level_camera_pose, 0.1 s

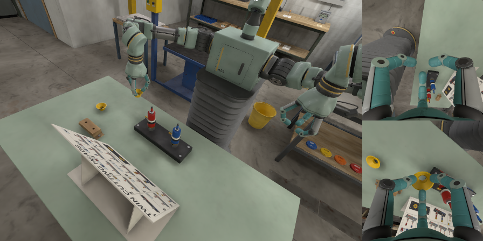R -147 507 683, 0 100 0, 81 0 -59, 34, tips 0 -23 145, 23 13 146, -23 12 146. L 435 370 385, 0 100 0, 5 1 -100, 29, tips 0 22 133, 19 -11 132, -20 -11 132. Base. Camera 685, 10 71 70, 99 -13 0
R463627421500600500581500441034t500500500i500500500m500500500 L609592346500600500505501400029t500500500i500500500m500500500 B500500500

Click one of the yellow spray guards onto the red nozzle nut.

R472620409500600500581500441019t500516493i478487488m522488488 L609592346500600501505501400029
